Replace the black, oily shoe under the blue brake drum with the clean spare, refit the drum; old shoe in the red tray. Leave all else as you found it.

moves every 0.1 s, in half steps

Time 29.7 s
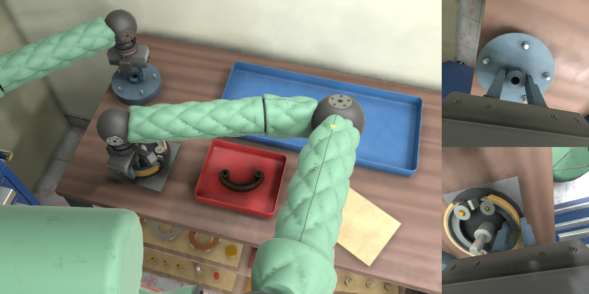C558 R435776399500600500470500405021e561713394 L428779481500600500599500486039e329712404

hold
R501498498
hold
R501498498500500500519
hold
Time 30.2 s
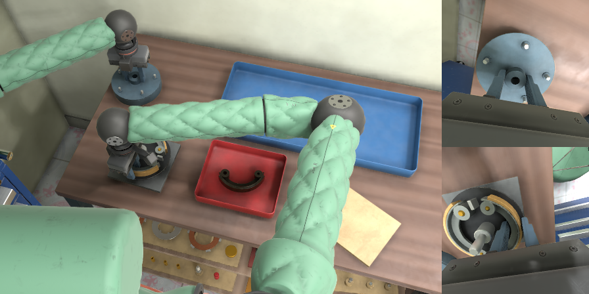C558 R435776399500600500470500405037e561713394 L428779481500600500599500486039e329712404

hold
hold
R501496498
R501484498
R501470498
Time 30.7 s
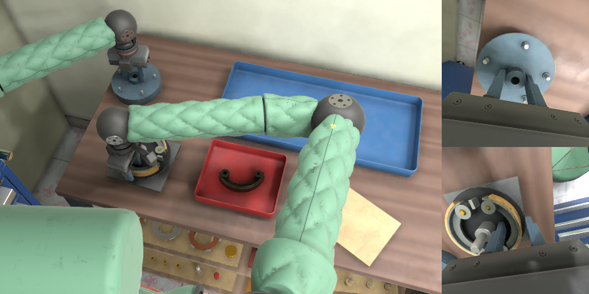C558 R435774399500600500470500405040e561713394 L428779481500600500599500486039e329712404

R502444497
R508422498 L501494498
R525418505500508500500 L501482498
R547430510500514500500 L502464497
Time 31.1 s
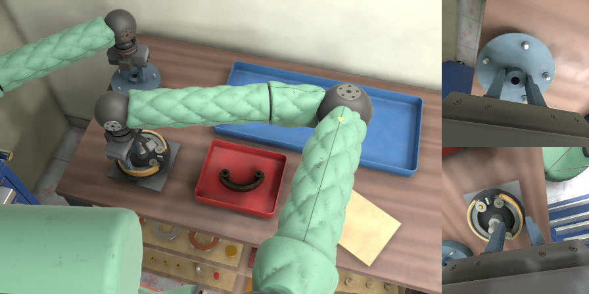C558 R439760400500600500466500406040e563706394 L428778481500600499599500486039e328712404

R575448514500522500500 L504432493e504474509
R593468518500528500500 L505406482e498464508
R603478521500532500500 L512406454e490470501
R605482522500532500500 L515426424e483486493
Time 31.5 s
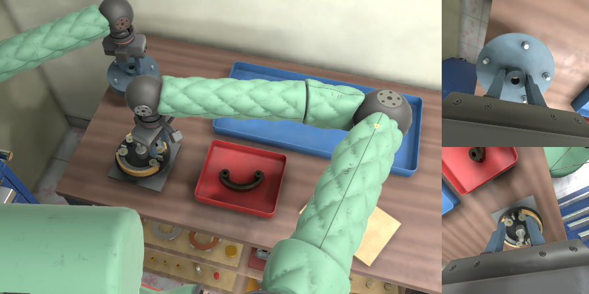C558 R456754404500600500450500413040e580701387 L429763477500600500599500486039e325706404

R600484522500532500500 L519448405e479494488
R601484524498532499500 L520458394e479494488
R599482523498530499500 L520466394e483496490
R605482525501532498500 L522466391e489502491
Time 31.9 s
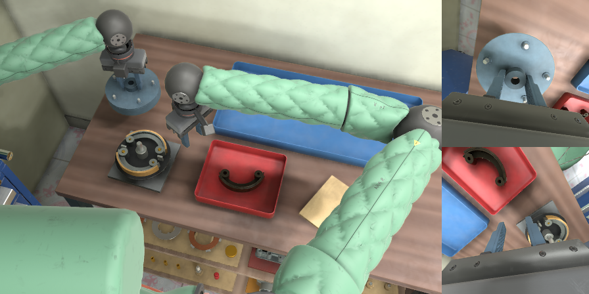C558 R477750409500600499431499427040e598698374 L432755456500600500599500486039e319703400

R605484522501532498500 L522464391e491504492
R602482523500530500500 L522464391e491496495
R600484522500530500500 L522466391
R600482522500530500500 L522466391
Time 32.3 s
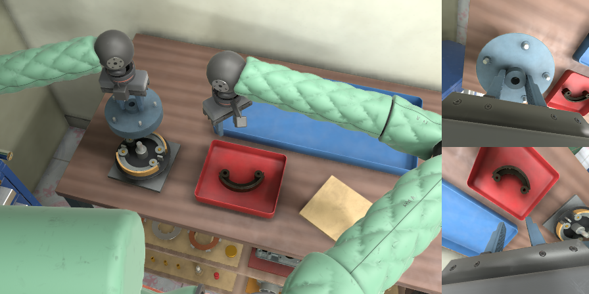C558 R502747414500600500415500447040e614695360 L437748430500600500599500486039e316703398

R588486519500528500500e544488449 L520474399
R573488518501524498500 L519488410500500500500
R547490510501514498500 L512518438
R527492506500508500500 L506542464
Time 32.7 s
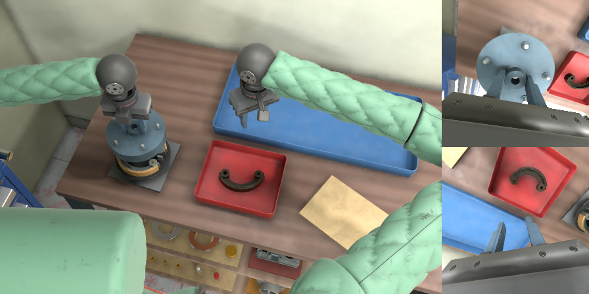C558 R516745417500600500408500461040e622693350 L440750414500600500599500486039e316704398

L500542484
R500498500 L498526495
L499510497
hold
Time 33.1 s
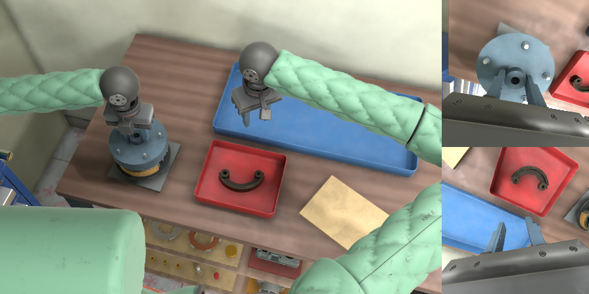C558 R517745418499600500408499461040e623693349 L440756413500600500599500486039e316708397

hold
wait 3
L498494499
R497496498
hold
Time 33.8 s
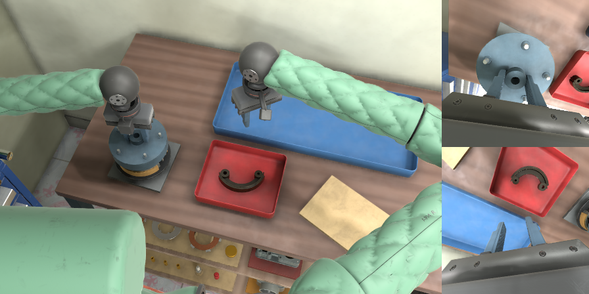C558 R517745417500600500408500461040e623693349 L440756413500600500599500486039e316709397

hold
hold
L498502499e503500502
L497514498e503506499
L497522496e501512498
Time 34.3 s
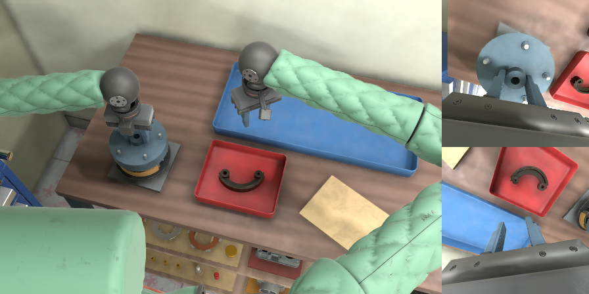C558 R516745417500600500408500461040e623693349 L440758413500600500599500486039e315709396

L499526497e501516498
L499526497e505518498
L499526497e505518498
L499520497e505516498
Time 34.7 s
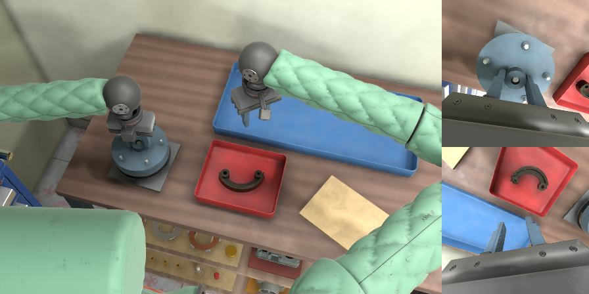C558 R516745417500600500408500461040e623693349 L440765413500600500599500486039e315712395

L499512497e504510500
L499504497e503504502
R499498497
hold
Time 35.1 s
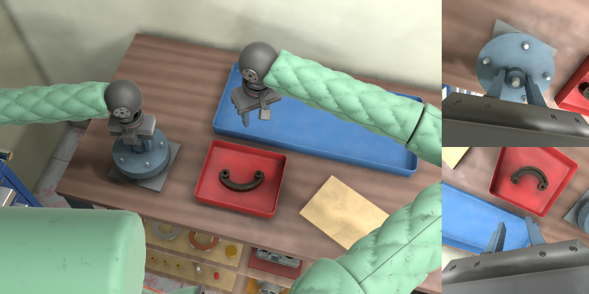C558 R516745417500600500408500461040e623693349 L440768413500600500599500486039e315713395

hold
L499498497500500500522
hold
hold
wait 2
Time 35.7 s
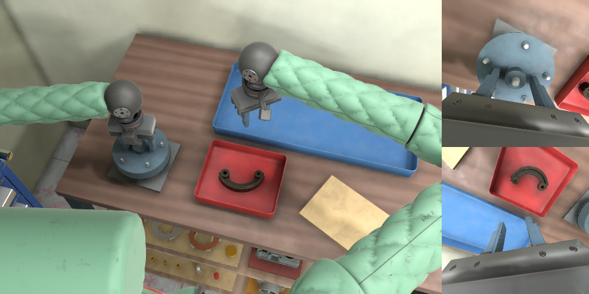C558 R516745417500600500408500461040e623693349 L440768413500600500599500486061e315713395

hold
L498492499
L498482499
L499460497
L501436498
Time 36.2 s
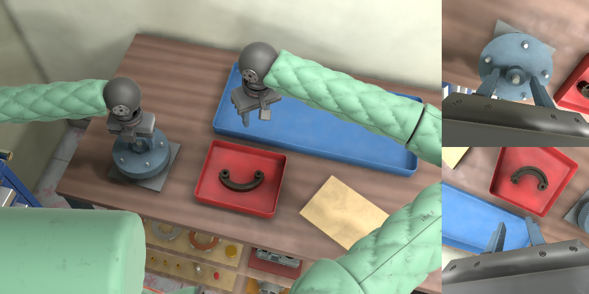C558 R516745417500600500408500461040e623693349 L440764413500600500599500486061e315712396

L501416498
L500404500e507456516
L498408499e504456514
L499420497
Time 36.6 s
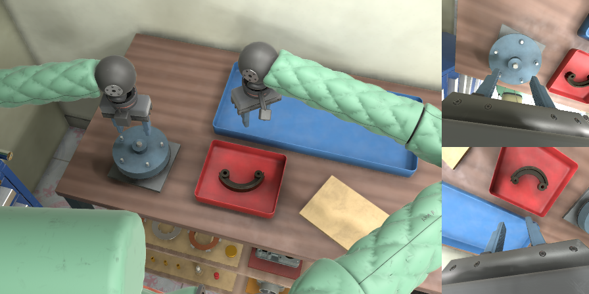C558 R516745417500600500408500461040e623693349 L440745413500600500599500486061e316703398

L499440497
L498460499
L498480499
L499492497
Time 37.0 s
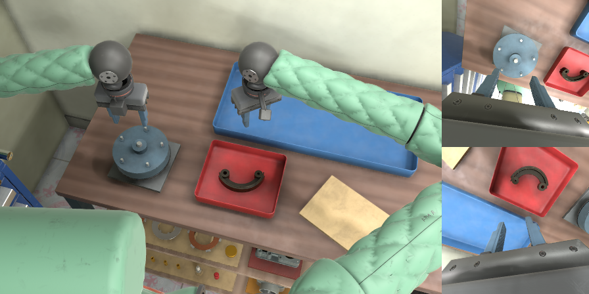C558 R516745417500600500408500461040e622693349 L440737413500600500599500486061e316699399

hold
hold
hold
hold
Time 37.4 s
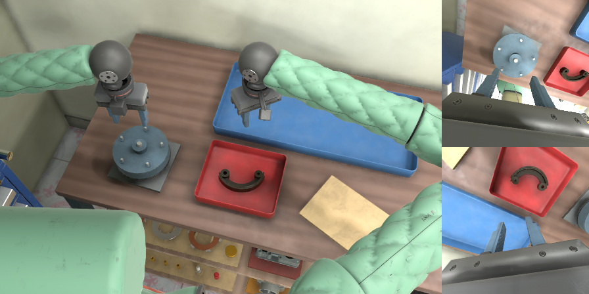C558 R516745417500600500408500461040e623693349 L440737413500600500599500486061e316699399

hold
hold
hold
hold
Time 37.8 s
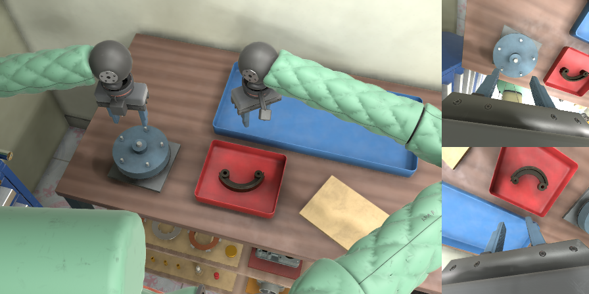C558 R516745417500600500408500461040e623693349 L440737413500600500599500486061e316699399

done
